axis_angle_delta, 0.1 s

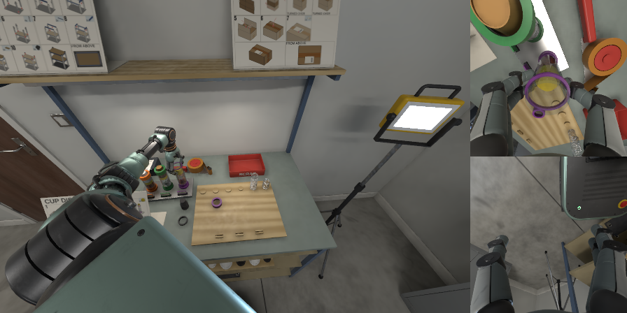R 74 -277 625, 14 -4 -99, 5 100 -4, 126, tips 0 -75 146, 12 74 147, -12 74 147. L 422 655 1027, 0 1 -100, 98 22 0, 42, tips 0 30 145, 12 -29 146, -12 -30 146. Base. Head 35 43. Camera 120 51 1682, 60 42 -69, 57 -82 0

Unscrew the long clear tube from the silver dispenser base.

right position: 0.0 0.0 0.0; rotation: 0.96 -0.28 -0.08 0.1; index: 0.0 0.0 0.0
left position: 0.0 -0.1 0.1; rotation: -0.06 0.06 -1.00 1.0; gripper: 2.8; thumb: 0.0 -2.1 -0.6; index: 0.0 1.6 -0.4; middle: 0.0 1.7 -0.4
base: 0.0 0.0 0.0
head: -0.1 0.0
